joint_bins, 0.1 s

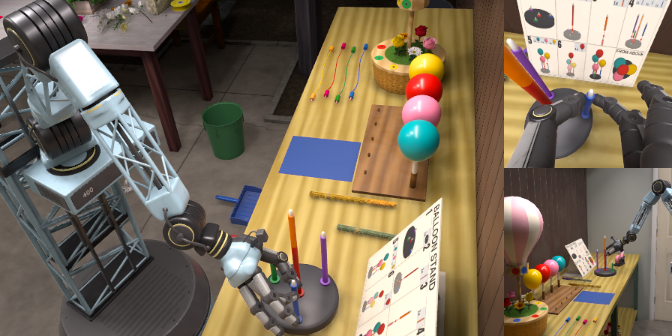R joints 17 34 8 119 -47 -28 107, 824 -19 956, 74 27 -61, 38 -93 5, 6, tips 0 -14 175, 30 94 176, 0 16 177, -30 95 176. Torso joints 485. Base. Camera 1225 -536 1890, -50 56 -66, 81 58 -12

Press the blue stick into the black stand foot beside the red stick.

128 130 127 128 129 127 126 0 128 128 128 128 128 128 128 128 128 128 128 128 128 128 128 128
